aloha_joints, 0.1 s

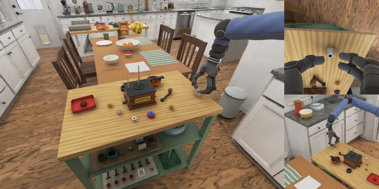R joints 122 47 -130 92 -70 36 -65, 780 -389 43, -14 23 -96, -96 -29 7, 37, tips 0 -30 158, 15 29 160, -15 29 160. Torso joints 497. Base. Head -3 38. Camera 142 -10 525, 79 -3 -62, -4 -100 0
[2.122, 0.819, -2.276, 1.599, -1.230, 0.622, -1.128, 0.24, 0.000, -0.030, 0.158, 0.015, 0.029, 0.160, -0.015, 0.029, 0.160, 0.497, 0.000, 0.000, 0.000, -0.044, 0.660]

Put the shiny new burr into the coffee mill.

[2.102, 0.814, -2.277, 1.589, -1.219, 0.616, -1.139, 0.30, 0.000, -0.035, 0.158, 0.015, 0.034, 0.160, -0.015, 0.034, 0.160, 0.497, 0.000, 0.000, 0.000, -0.041, 0.661]
